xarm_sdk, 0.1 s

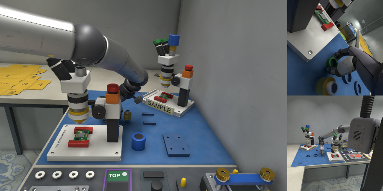R 496 -65 12, 0 0 -100, -81 59 0, 29, tips 13 19 104, 20 60 105, 5 61 105, -8 34 51. Base. Camera 163 -614 413, 61 68 -42, 76 -64 7
arm.set_servo_cartesian([496.2, -65.4, 12.0, -179.8, 0.1, -125.8])
arm.set_gripper_position(301)
arm.move_thumb(12.6, 19.3, 104.1)
arm.move_index(19.8, 60.3, 104.9)
arm.move_middle(5.0, 60.7, 105.1)
arm.move_ring(-8.3, 33.7, 50.7)
base.move(0.0, 0.0, 0.0)

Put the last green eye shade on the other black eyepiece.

arm.set_servo_cartesian([496.3, -65.4, 24.1, -179.6, 0.0, -125.9])
arm.set_gripper_position(148)
arm.move_thumb(13.4, 30.4, 101.7)
arm.move_index(19.1, 55.5, 104.0)
arm.move_middle(4.9, 54.3, 103.7)
arm.move_ring(-8.3, 33.7, 48.7)
base.move(-0.2, 0.1, 0.0)
